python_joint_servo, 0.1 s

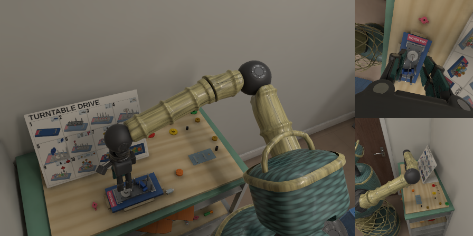R joints 119 3 80 106 -64 -74 4, 505 257 135, 0 1 -100, 100 5 0, 45. Torso joints 484. Camera -80 359 1059, 63 -32 -71, -37 -92 8
arm.servo_j([2.071, 0.053, 1.392, 1.855, -1.120, -1.299, 0.072])
arm.gripper.move(0.045)
torso.move(0.484)

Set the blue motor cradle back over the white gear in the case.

arm.servo_j([2.079, 0.166, 1.376, 1.959, -1.131, -1.303, 0.058])
arm.gripper.move(0.049)
torso.move(0.483)
